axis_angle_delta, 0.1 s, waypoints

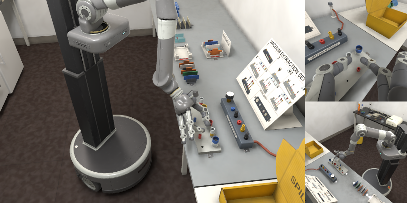R 721 -87 93, 81 -10 -57, -11 -99 2, 23, tips 0 -24 176, 30 121 161, 0 22 178, -30 122 160. Base. Camera 1005 -917 1006, -42 62 -67, 84 54 -3

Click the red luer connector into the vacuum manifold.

position: -1.4 -1.0 -1.9; rotation: -0.44 0.56 0.70 0.6; gripper: 2.2; thumb: 0.0 0.1 0.0; index: 0.0 0.4 -0.4; middle: 0.0 0.0 -0.1; ring: 0.0 0.5 -0.4
base: 0.0 0.0 0.0
